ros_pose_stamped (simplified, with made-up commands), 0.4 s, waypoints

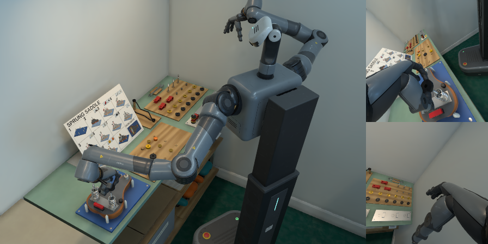R 550 -253 501, 0 0 -100, 100 0 0, 96, tips 17 -13 122, 29 106 123, 6 107 125, -18 107 121. L 173 656 168, 0 0 -100, -60 80 0, 16, tips 17 -24 108, 26 -67 109, 6 -45 63, -14 -43 56. Base. Camera -789 953 1287, 65 -44 -62, -54 -84 3
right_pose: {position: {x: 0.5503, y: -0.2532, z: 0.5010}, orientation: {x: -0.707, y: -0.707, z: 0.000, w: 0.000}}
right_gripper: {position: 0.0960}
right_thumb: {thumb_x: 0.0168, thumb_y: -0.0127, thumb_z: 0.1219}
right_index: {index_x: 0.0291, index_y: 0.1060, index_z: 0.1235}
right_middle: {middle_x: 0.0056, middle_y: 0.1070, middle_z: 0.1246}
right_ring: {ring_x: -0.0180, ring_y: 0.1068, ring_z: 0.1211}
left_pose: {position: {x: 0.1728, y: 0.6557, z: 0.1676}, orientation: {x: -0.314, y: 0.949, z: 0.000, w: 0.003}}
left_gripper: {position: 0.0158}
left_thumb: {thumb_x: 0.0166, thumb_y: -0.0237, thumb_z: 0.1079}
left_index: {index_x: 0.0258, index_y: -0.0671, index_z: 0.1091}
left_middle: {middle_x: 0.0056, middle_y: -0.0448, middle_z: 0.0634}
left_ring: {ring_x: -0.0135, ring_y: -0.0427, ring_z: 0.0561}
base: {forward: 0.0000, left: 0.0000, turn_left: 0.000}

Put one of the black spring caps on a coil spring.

right_pose: {position: {x: 0.5506, y: -0.2534, z: 0.5007}, orientation: {x: -0.708, y: -0.707, z: 0.000, w: 0.000}}
left_pose: {position: {x: 0.1711, y: 0.6593, z: 0.1553}, orientation: {x: -0.316, y: 0.949, z: 0.006, w: 0.003}}
left_gripper: {position: 0.0008}
left_thumb: {thumb_x: 0.0176, thumb_y: -0.0300, thumb_z: 0.1060}
left_index: {index_x: 0.0249, index_y: -0.0597, index_z: 0.1063}
left_middle: {middle_x: 0.0056, middle_y: -0.0443, middle_z: 0.0636}
left_ring: {ring_x: -0.0134, ring_y: -0.0422, ring_z: 0.0564}
